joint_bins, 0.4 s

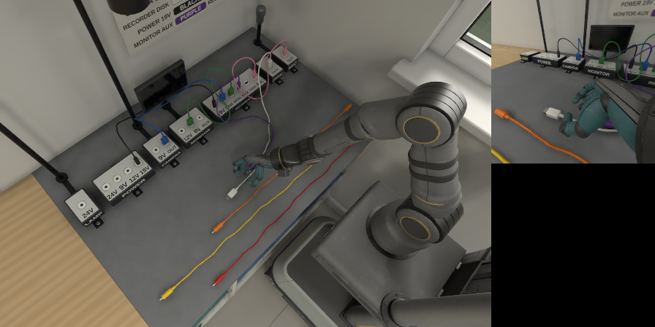R joints 3 26 12 132 -54 -35 77, 445 191 836, -5 69 -72, 100 7 0, 13, tips 15 21 90, 15 57 92, 6 37 63. Torso joints 493. Base. Camera 213 452 1655, 29 -34 -90, -69 -72 5

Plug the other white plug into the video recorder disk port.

120 147 126 122 146 122 108 42 128 128 128 128 128 128 128 128 128 128 128 128 128
